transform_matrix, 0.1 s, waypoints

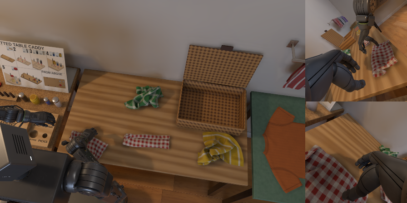R 344 -22 66, -1 0 -100, 99 -13 -1, 69, tips 13 -2 104, 18 80 105, 3 80 105, -10 80 102, -23 78 91. L 363 180 153, 8 -24 -97, -24 94 -26, 27, tips 13 -20 104, 17 -59 105, 3 -59 105, -10 -59 102, -23 -61 92. Base. Camera -51 -435 1420, 45 6 -89, 15 -99 1
right matrix: 0.134 0.991 -0.007 0.344 0.991 -0.134 0.004 -0.022 0.003 -0.008 -1.000 0.066; gripper: 0.069; thumb: 0.013 -0.002 0.104; index: 0.018 0.080 0.105; middle: 0.003 0.080 0.105; ring: -0.010 0.080 0.102; little: -0.023 0.078 0.091
left matrix: -0.969 -0.236 0.076 0.363 -0.247 0.938 -0.244 0.180 -0.014 -0.256 -0.967 0.153; gripper: 0.027; thumb: 0.013 -0.020 0.104; index: 0.017 -0.059 0.105; middle: 0.003 -0.059 0.105; ring: -0.010 -0.059 0.102; little: -0.023 -0.061 0.092
base: 0.000 0.000 0.000

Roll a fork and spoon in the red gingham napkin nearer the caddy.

right matrix: 0.184 0.983 -0.005 0.345 0.983 -0.184 -0.002 -0.020 -0.003 -0.005 -1.000 0.062; gripper: 0.068; index: 0.017 0.080 0.105; little: -0.023 0.081 0.089
left matrix: -0.964 -0.254 0.074 0.365 -0.265 0.932 -0.246 0.183 -0.006 -0.257 -0.966 0.153; gripper: 0.028; thumb: 0.013 -0.019 0.105; index: 0.018 -0.060 0.105; little: -0.023 -0.060 0.092
